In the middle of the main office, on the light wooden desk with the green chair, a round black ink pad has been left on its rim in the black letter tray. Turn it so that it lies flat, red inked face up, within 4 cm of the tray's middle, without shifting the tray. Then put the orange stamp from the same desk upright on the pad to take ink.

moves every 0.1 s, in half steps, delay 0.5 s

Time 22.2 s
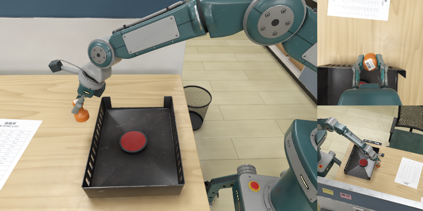C543 R444607364446584493488500599028

R558540489
R546544493
R538542494500498500500
R529534496
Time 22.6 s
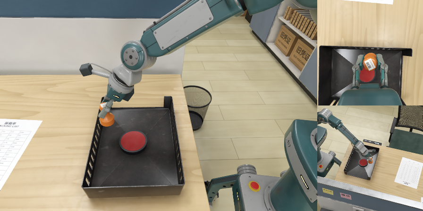C543 R462607360446584493487500599028

R518522498
R511512498
hold
hold
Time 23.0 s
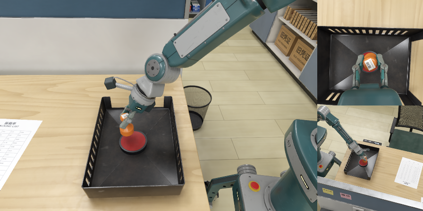C543 R477616357446584493487500599028

hold
R502498501
R502502501
R502506501
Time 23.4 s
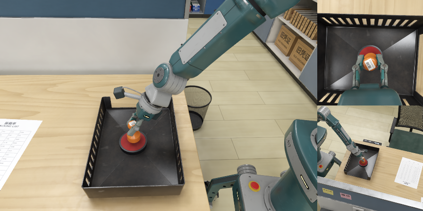C543 R481622356446584493486500599028

R502508501
R502508501
R502508501
R502506501
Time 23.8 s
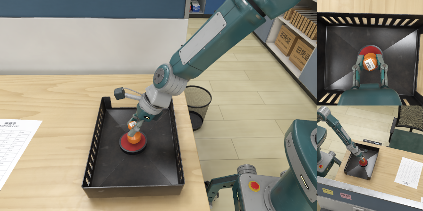C543 R482622356446584493486500599028

R502496501
hold
hold
R503498499
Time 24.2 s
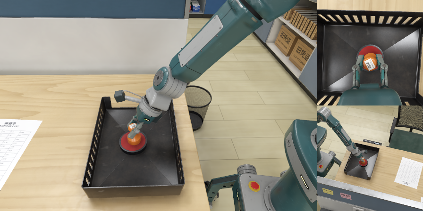C543 R482625356446584493486500599028

hold
hold
R502496501500500500540
R502496501500500500540
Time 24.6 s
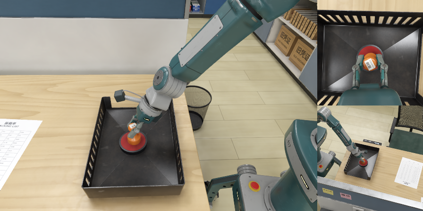C543 R481625356446584493486500599028

R502498501499500502539
hold
R504498501500500500500
hold
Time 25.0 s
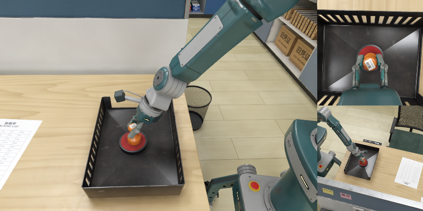C543 R482625356446584493486500599028

R504494501
R506490502
R511480502
R517470504
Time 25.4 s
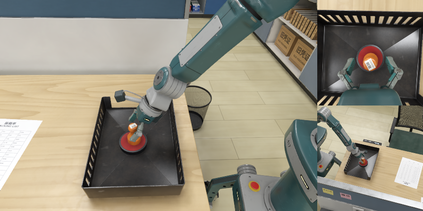C543 R482625356446584492486500599068

R524458504
R531446504
R533436505
R534428506
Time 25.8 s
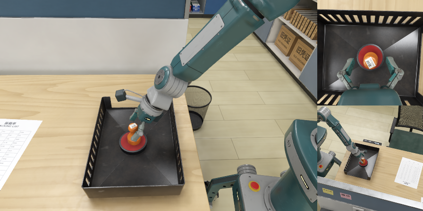C543 R482624356446584492486500599070

R533426505
R528432505
R522448503
R515462503
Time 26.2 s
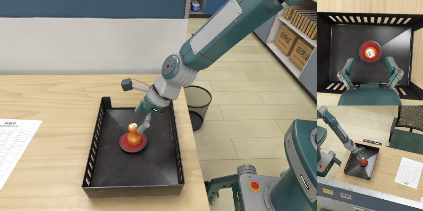C543 R487614357446584492486500599070

R511480502
hold
R502496501
hold
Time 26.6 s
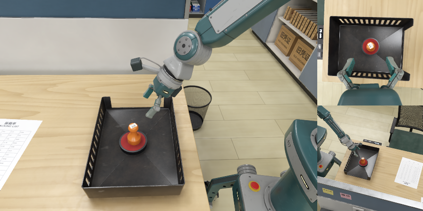C543 R494600358446584493486500599070

hold
hold
hold
hold
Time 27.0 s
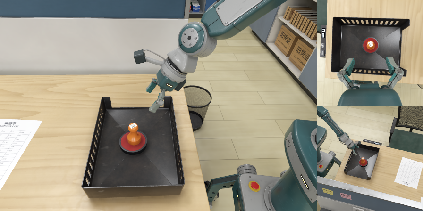C543 R495596358446584492486500599070

hold
hold
hold
hold
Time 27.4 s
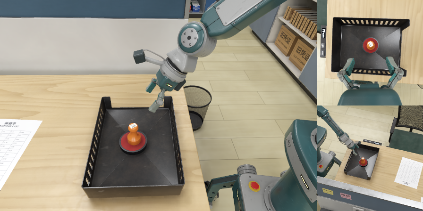C543 R495596358446584492486500599070

hold
hold
hold
hold
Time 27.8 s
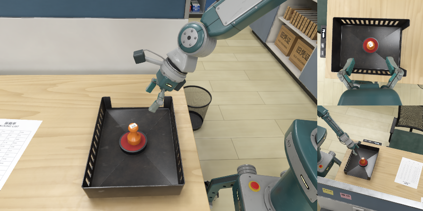C543 R495596358446584492486500599070

done
